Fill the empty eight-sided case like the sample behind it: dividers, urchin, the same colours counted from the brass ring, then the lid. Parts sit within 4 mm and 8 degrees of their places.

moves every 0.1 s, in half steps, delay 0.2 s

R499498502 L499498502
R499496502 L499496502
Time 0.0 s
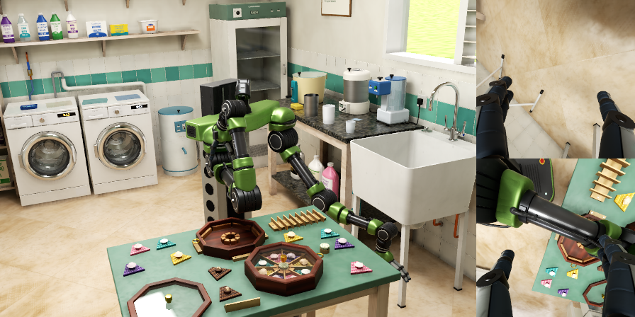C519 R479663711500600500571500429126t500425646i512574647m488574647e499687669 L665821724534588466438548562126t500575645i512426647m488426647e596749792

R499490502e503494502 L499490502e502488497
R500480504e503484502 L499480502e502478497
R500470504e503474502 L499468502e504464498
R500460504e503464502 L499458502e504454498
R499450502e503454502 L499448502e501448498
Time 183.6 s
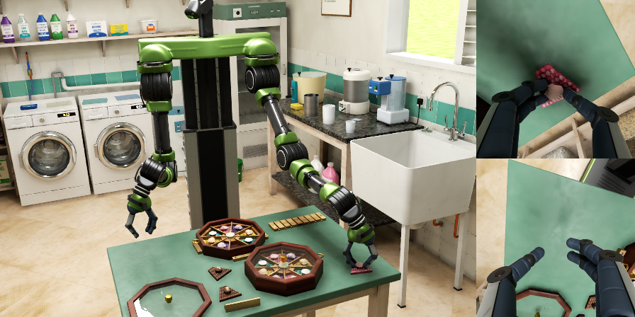C519 R402707649500600501577500564034t500474645i512525646m488525646e413683740 L594726610500600500590500456021t500519645i512479646m488481646e547656697

L498454503
L486430508
L469416514498498499500
R499498502 L434428526500496500500
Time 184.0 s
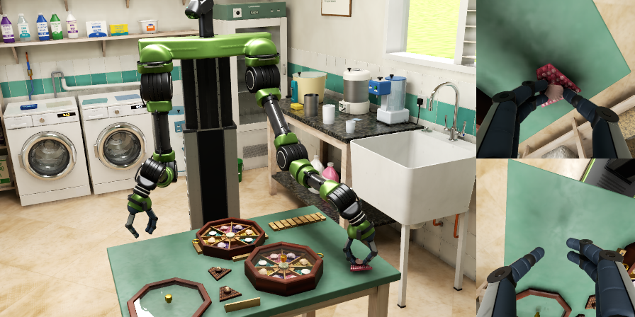C519 R402707649500600501577500564034t500474645i512525646m488525646e413683740 L594723610500600500590500456021t500519645i512480646m488482646e546657697

L403456538500494500500
L382480547502494501500
L376494550500494500500
L373498551500494500500
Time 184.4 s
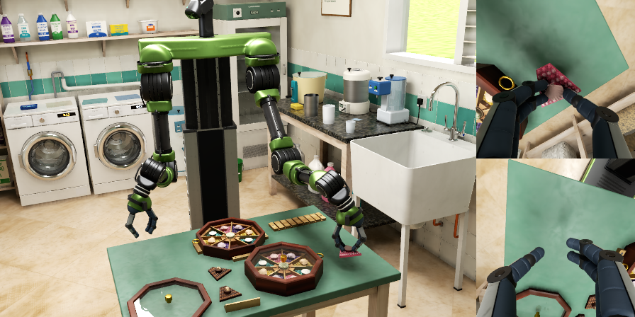C519 R402707649500600501577500564034t500474645i512525646m488525646e413683740 L583711614500600500591500459021t500519645i512480646m488482646e541663703

L373500551502492501500
L374498549502492501500
L374498549502492501500
L374500549
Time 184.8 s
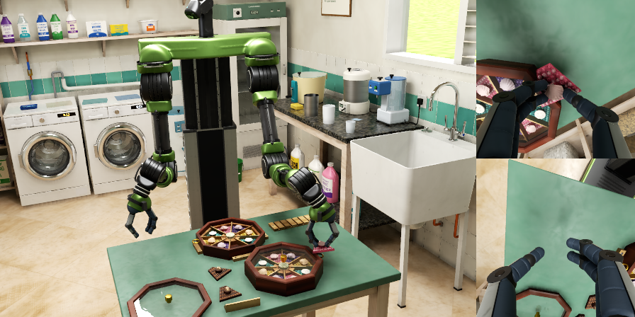C519 R402707649500600501577500564034t500474645i512525646m488525646e413683740 L561711622500600500593499462021t500519645i512480646m488482646e531671712

L373500551502494501500
L373500551501492503500
L375498552499492502500
L376498550499492502500
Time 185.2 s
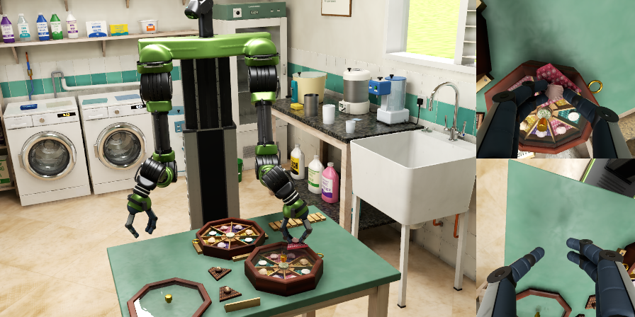C519 R402707649500600501577500564034t500474645i512525646m488525646e413683740 L539711631501600500594499466021t500519645i512480646m488482646e523675720

L376500550502494501500
L374500549502494501500
L374500549502494501500
L377500548502492501500
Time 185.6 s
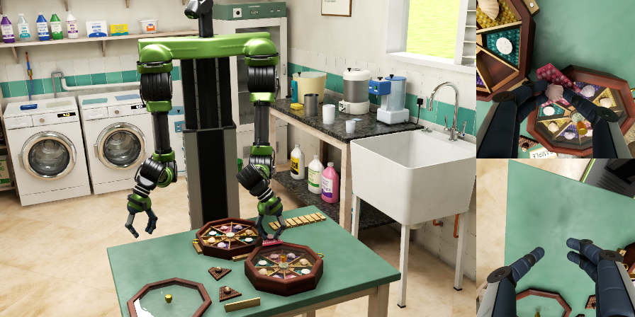C519 R402707649500600501577500564034t500474645i512525646m488525646e413683740 L518711639500600499595500470021t500519645i512480646m488482646e517677726

L384506548
L405518539502494501500
L432530529
L462532517
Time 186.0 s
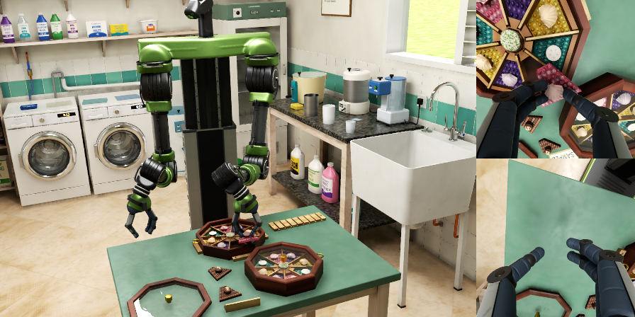C519 R402707649500600501577500564034t500474645i512525646m488525646e413683740 L497711647500600500597500474021t500519645i512480646m488482646e511677729

L483528509
L496520502499500502500
L502514501
hold
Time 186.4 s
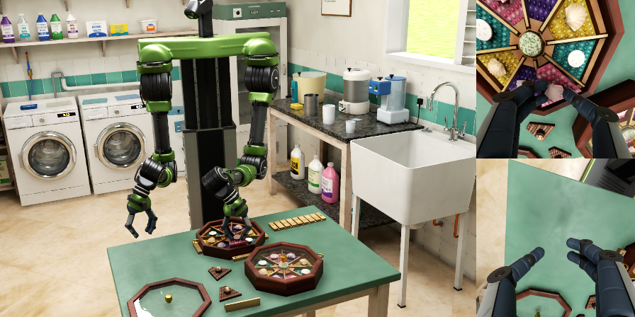C519 R402707649500600501577500564034t500474645i512525646m488525646e413683740 L490716649500600500597500475021t500519645i512480646m488482646e509677730

hold
hold
L501498503
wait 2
L503498502
hold
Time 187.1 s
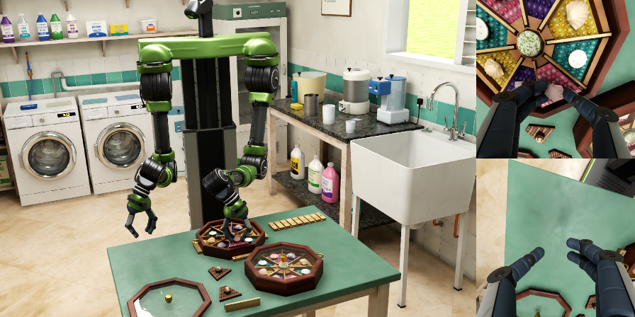C519 R402707649500600501577500564034t500474645i512525646m488525646e413683740 L490718649500600500597500475021t500519645i512480646m488482646e509678730

hold
hold
L502500501500494500500
L503502499500490500500
L503506499500490500500
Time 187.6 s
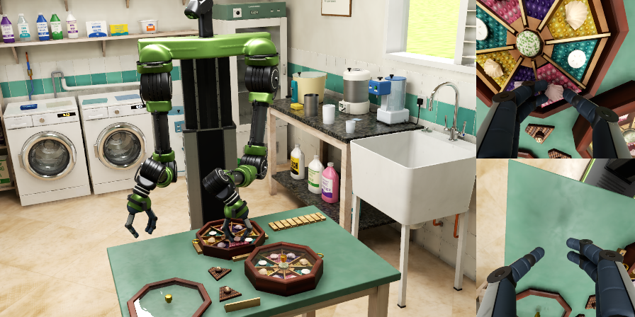C519 R402707649500600501577500564034t500474645i512525646m488525646e413683740 L490718649500600500597500475021t500519645i512480646m488482646e509678730

L502510501
L502512504
L501512505
L500512504
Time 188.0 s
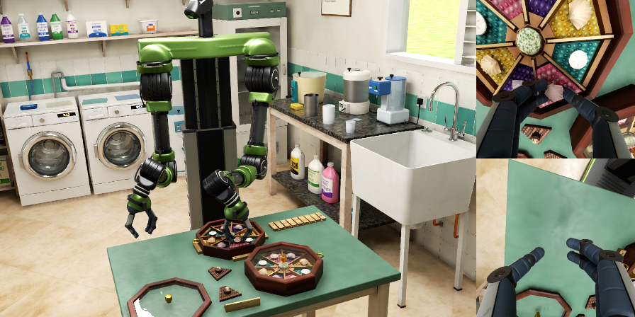C519 R402707649500600501577500564034t500474645i512525646m488525646e413683740 L490719649500600500598500480021t500519645i512480646m488482646e509677730

L500516504
L501516503
L501516503
L501510503
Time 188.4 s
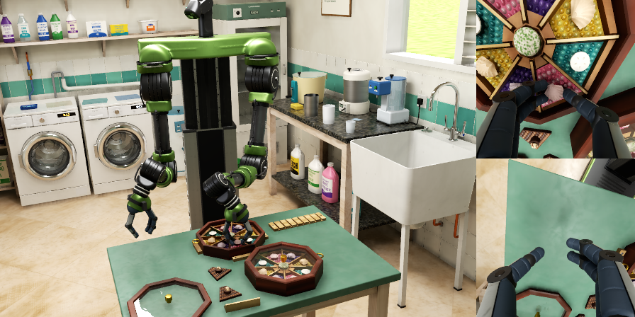C519 R402707649500600501577500564034t500474645i512525646m488525646e413683740 L490722649500600500598500480021t500519645i512480646m488482646e509678730

L501506503
hold
hold
hold
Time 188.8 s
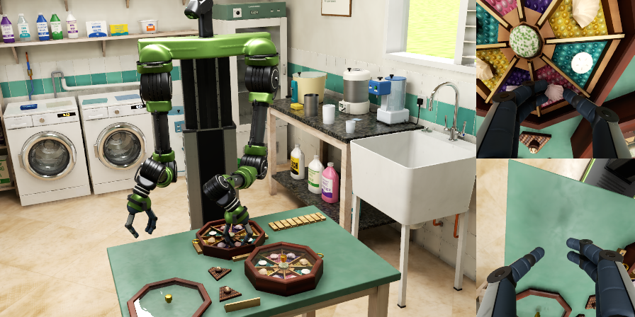C519 R402707649500600501577500564034t500474645i512525646m488525646e413683740 L490724649500600500598500480021t500519645i512480646m488482646e510678731

Lt500498499i500502499m500502499
Lt500499500i500501500m500501500
Lt500501500i500498500m500498500
Lt500503500i500497500m500497500
Li500497500m500497500
Li500499500
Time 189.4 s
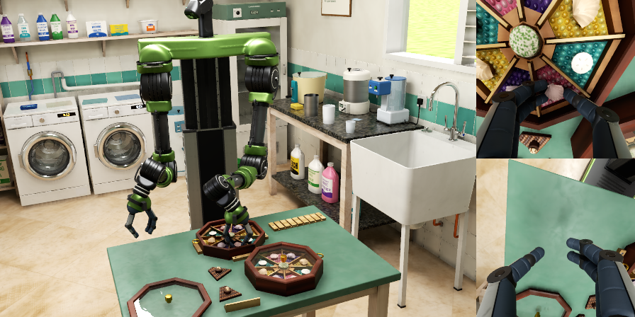C519 R402707649500600501577500564034t500474645i512525646m488525646e413683740 L490724649500600500598500480022t500520645i512479646m488482646e510678731

R504500493500498500500 L502488501
R511502477500496500500 L502470501i500501500m500497500
R521504452500492500500 L515454506500498500500m500497500
R531506428500488500500 L542448515500496500500t500501500
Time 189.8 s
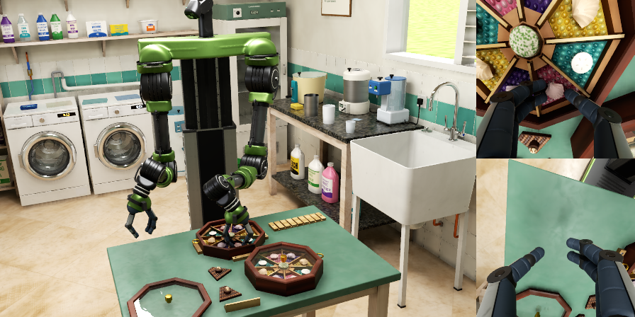C519 R402707648500600501576500564034t500474645i512525646m488525646e413683740 L490723649500600500598500480027t500522645i512477646m488480646e510678731

R537506406500484500500 L574456527500492500500
R542508393498484499500 L602468536500490500500i500499500
R546508386498482499500 L619478542500490500500
R548510382498482499500 L624484545500490500500t500501500
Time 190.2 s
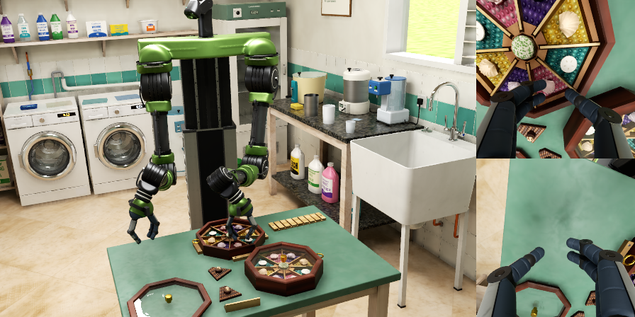C519 R406708637500600501572499569034t500474645i512525646m488525646e414682730 L496716651500600500598500482028t500523645i512478646m488477646e512679732

R548510382498480499500 L626486546500490500500
R547510381497480501500 L626486546501488498500
R547508381497482501500 L626486546499488497500
R547508381497482501500 L624486545499488497500
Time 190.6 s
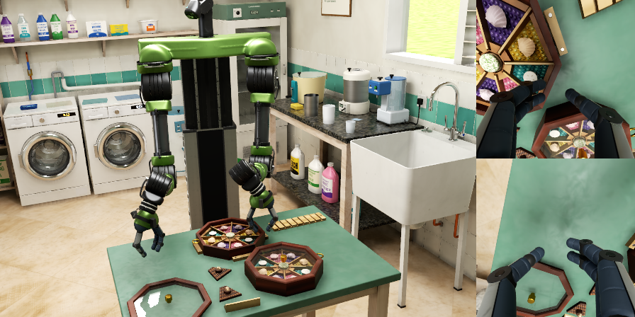C519 R414711617500600501564499576034t500474645i512525646m488525646e416679712 L516712658499600500599501488030t500524645i512477646m488477646e518681741

R547510381498482499500 L624486545501490498500
R547510381498480499500 L624486545501490498500
R546510383498480499500 L623486544501490498500
R543508386498482499500 L615488542499490497500
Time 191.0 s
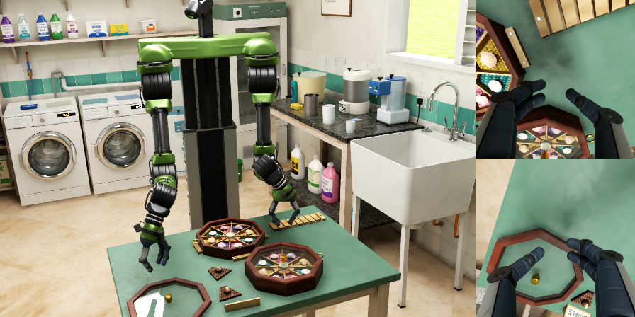C519 R423712596500600501556499583034t500474645i512525646m488525646e420671695 L538710666499600500600501495030t500524645i512477646m488477646e522682749

R538510399498484499500 L597490536498490499500
R531512419498488499500 L576492528
R521516445497490501500 L549492519501494498500
R511516469 L526496511501498498500
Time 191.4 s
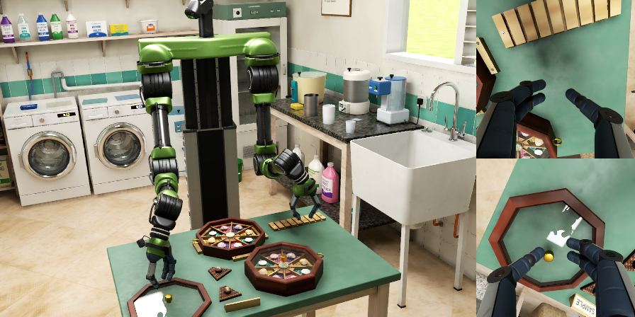C519 R430715576500600501546499589034t500474645i512525646m488525646e424658677 L558708673499600500600501501030t500524645i512477646m488477646e523682752

R504516489
R501512498498500499500 L501498503
hold
R498502503
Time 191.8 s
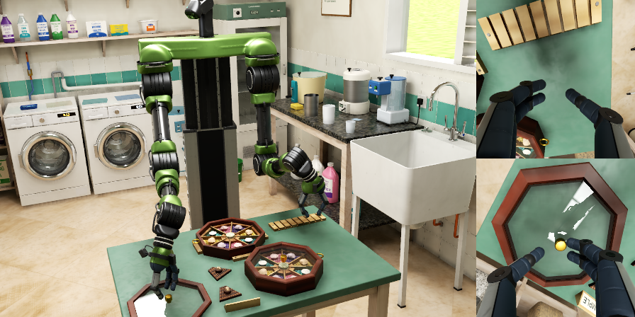C519 R433718569500600501542499591034t500474645i512525646m488525646e426651669 L564707675500600500600500503030t500524645i512477646m488477646e524682752

hold
hold
hold
hold
L500500500
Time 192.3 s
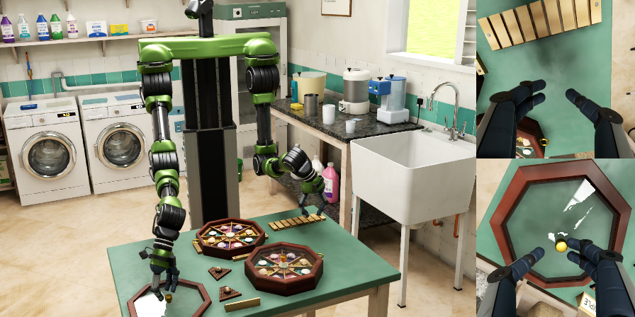C519 R433719569500600500542500591034t500474645i512525646m488525646e426650669 L564707675500600500600500503030t500524645i512477646m488477646e524682752

hold
hold
R498498503
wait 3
R505502507
R510506511
R510516511
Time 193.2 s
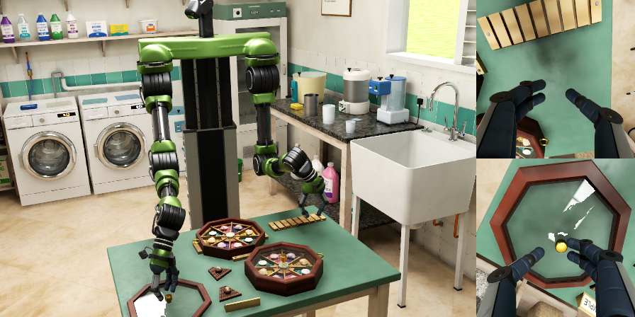C519 R433719569500600500542500591034t500474645i512525646m488525646e426651669 L564708675500600500600500503030t500524645i512477646m488477646e524682752

R505520507
R502524504
R501520503
R499516502
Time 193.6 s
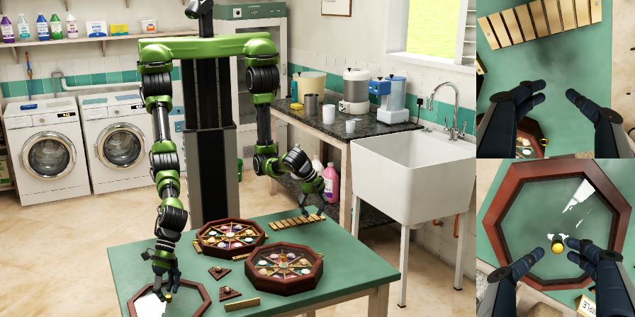C519 R434721570500600501542500591034t500474645i512525646m488525646e426651670 L564708675500600500600500503030t500524645i512477646m488477646e524682752

R499510502
hold
hold
hold
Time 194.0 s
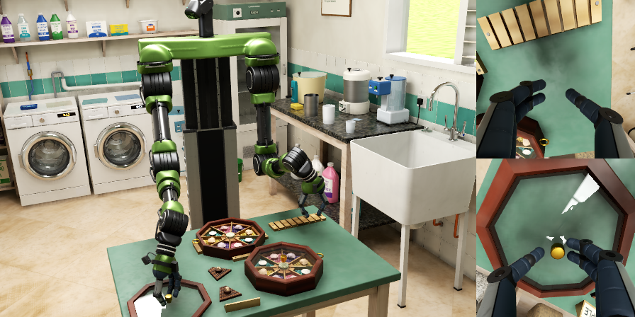C519 R434725570500600500542500591034t500474645i512525646m488525646e426650669 L564708675500600500600500503030t500524645i512477646m488477646e524682752

Rt500504500i500496500m500496500
Rt500505500m500495500
Rt500505500i500495500
Rt500505500i500495500m500495500
Rt500505500i500495500m500495500
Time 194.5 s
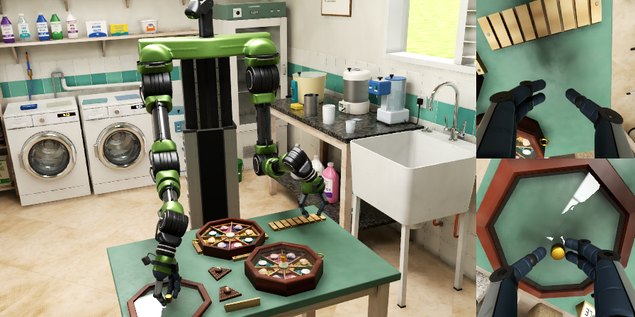C519 R434725570500600500542500591027t500478645i512522646m488521646e426650669 L564708675500600500600500503030t500524645i512477646m488477646e524682752

Rt500505500i500495500m500495500
Rt500505500i500495500m500495500
Rt500505500i500501500m500499500
Rt500501500i500499500m500499500
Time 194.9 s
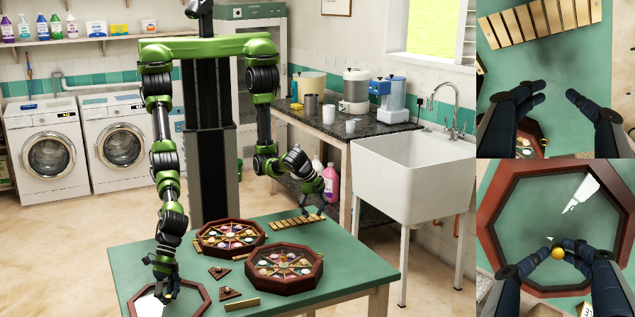C519 R434725570500600500542500591017t500483645i512517647m488517647e426650669 L564708675500600500600500503030t500524645i512477646m488477646e524682752

Rt500507496i500493497m500493497
Rt500515493i500486495m500486495
Rt500519490i500482493m500482493
R498494503m500484493 L499498502
R498478503
R500458504
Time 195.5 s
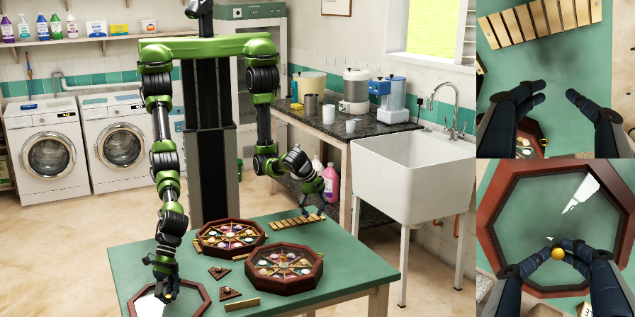C519 R434725570500600500542500591011t500486644i512515646m488515646e426650669 L564708675500600500600500503030t500524645i512477646m488477646e524682752

R503430506m500485494
R509412519
R524422549
R540446582
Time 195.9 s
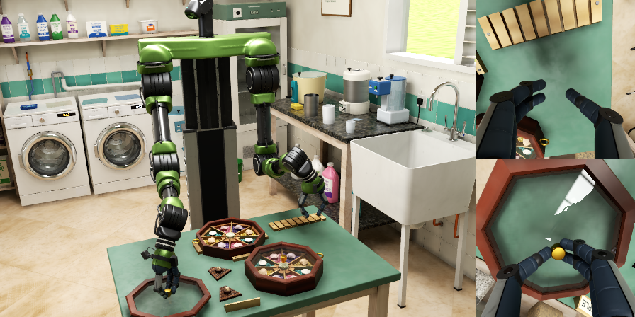C519 R435718570500600500542500591011t500487644i512515646m488514646e426652671 L564707675500600500600500503030t500524645i512477646m488477646e524682752

R553472608
R557486617
R557494619
R557496619
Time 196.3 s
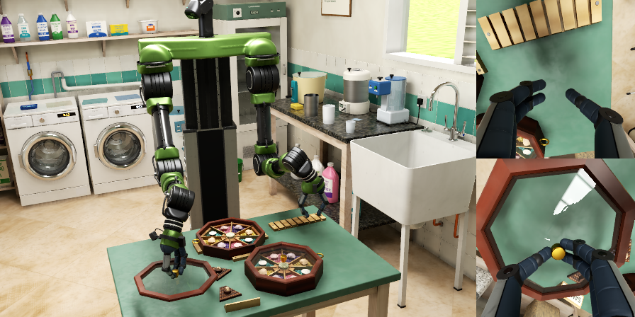C519 R440709581500600500542500591011t500487644i512515646m488514646e427662681 L564707675500600500600500503030t500524645i512477646m488477646e524682752

R557496619
R557496619
R557498619
R557498619
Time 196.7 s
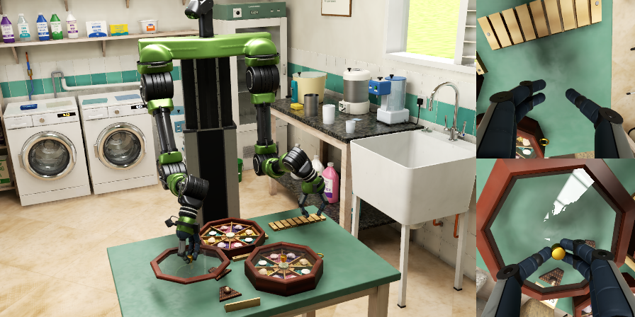C519 R450709601500600500542500591011t500487644i512515646m488514646e429671697 L564707675500600500600500503030t500524645i512477646m488477646e524682752

R557498619
R557496619
R557496619
R557496619
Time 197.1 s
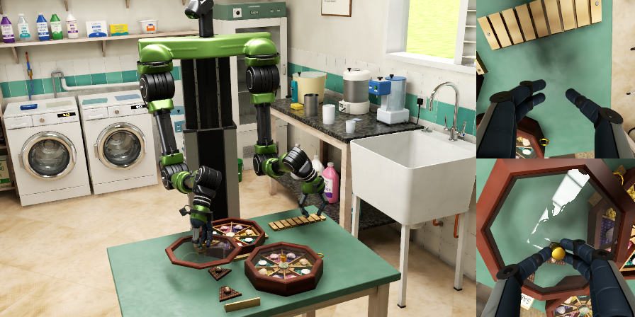C519 R461709624500600500542500591011t500487644i512515646m488514646e428677711 L564708675500600500600500503030t500524645i512477646m488477646e524682752

R557498619
R557498617503498499500
R554498613t500517493i500483493
R553498608
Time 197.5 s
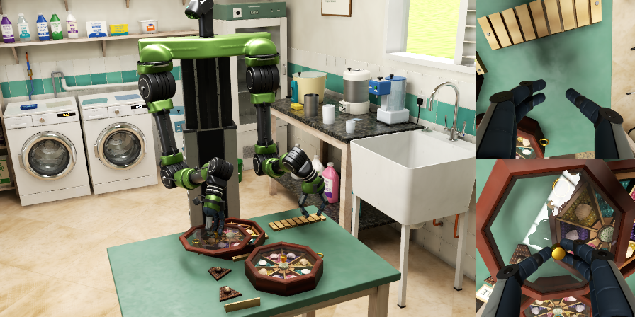C519 R471708645500600500542500591011t500487644i512515646m488514646e426680723 L564708675500600500600500503030t500524645i512477646m488477646e524682752

R543502593
R534506573
R519510546500500500500
R512512523
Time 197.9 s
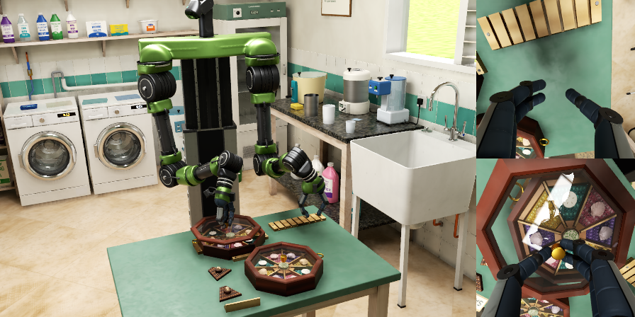C519 R479709662500600500542500591011t500487644i512515646m488514646e424681730 L564708675500600500600500503030t500524645i512477646m488477646e524682752

R504512509
R501510503
hold
hold
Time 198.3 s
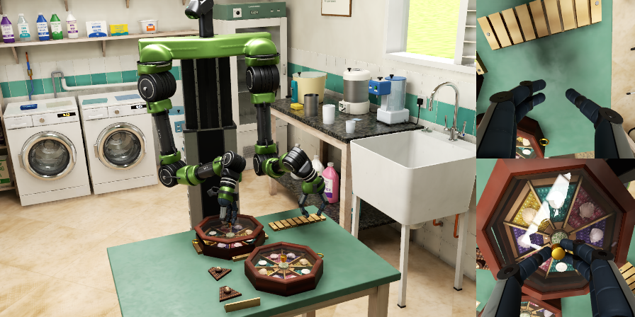C519 R481711666500600500542500591011t500487644i512515646m488514646e423682732 L564708675500600500600500503030t500524645i512477646m488477646e524682752

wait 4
R497498501
hold
hold
R501498503505502499500
R502498504509502496500
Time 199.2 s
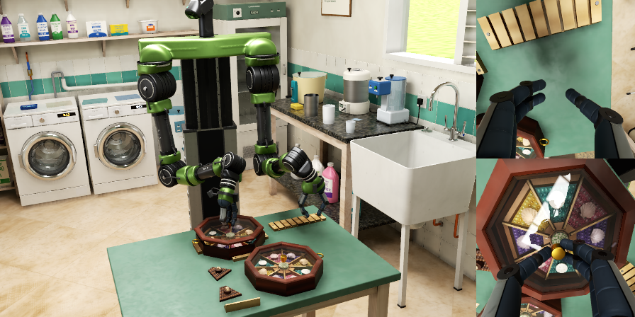C519 R481712666500600500541500591011t500487644i512515646m488514646e423682732 L564708675500600500600500503030t500524645i512477646m488477646e524682752

R504498505509504496500
R504498505
R501504505
R500510504500502500500
